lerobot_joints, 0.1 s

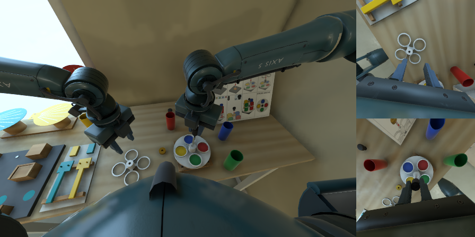R joints 114 29 -103 126 -80 82 -52, 340 -84 163, 12 -8 -99, -57 -82 -1, 21. L joints 124 42 -121 131 -76 69 -40, 326 148 134, 1 0 -100, 87 -50 1, 44. Torso joints 323. Base. Head -5 47. Camera 109 -7 471, 68 -6 -73, -9 -100 0
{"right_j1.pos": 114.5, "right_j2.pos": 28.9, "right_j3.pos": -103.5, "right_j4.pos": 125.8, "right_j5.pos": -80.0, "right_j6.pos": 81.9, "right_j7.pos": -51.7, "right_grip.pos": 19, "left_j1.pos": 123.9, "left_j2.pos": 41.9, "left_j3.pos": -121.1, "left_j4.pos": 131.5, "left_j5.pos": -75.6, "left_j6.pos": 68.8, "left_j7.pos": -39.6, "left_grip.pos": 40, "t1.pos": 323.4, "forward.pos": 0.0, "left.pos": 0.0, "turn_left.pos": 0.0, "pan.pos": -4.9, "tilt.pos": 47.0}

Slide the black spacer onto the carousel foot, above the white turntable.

{"right_j1.pos": 113.9, "right_j2.pos": 28.9, "right_j3.pos": -104.0, "right_j4.pos": 126.0, "right_j5.pos": -81.0, "right_j6.pos": 81.4, "right_j7.pos": -51.3, "right_grip.pos": 11, "left_j1.pos": 123.9, "left_j2.pos": 41.9, "left_j3.pos": -121.1, "left_j4.pos": 131.5, "left_j5.pos": -75.6, "left_j6.pos": 68.8, "left_j7.pos": -39.6, "left_grip.pos": 40, "t1.pos": 323.4, "forward.pos": 0.0, "left.pos": 0.0, "turn_left.pos": 0.0, "pan.pos": -4.8, "tilt.pos": 46.9}
